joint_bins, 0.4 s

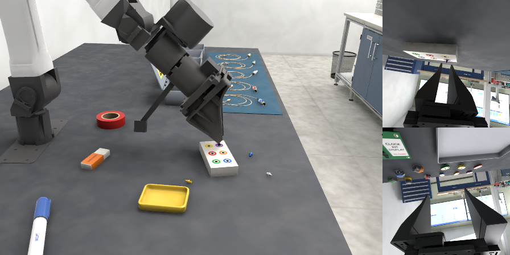R joints -23 -47 145 34 62 -23, 290 -328 126, 79 17 -59, -22 98 0, 75. L joints 7 -4 140 -3 88 -1, 422 254 39, 73 -11 -67, 15 99 0, 18. Camera 378 -357 327, -1 91 -41, 100 1 2

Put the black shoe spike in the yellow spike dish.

128 128 128 128 128 128 255 128 130 128 126 128 127 62
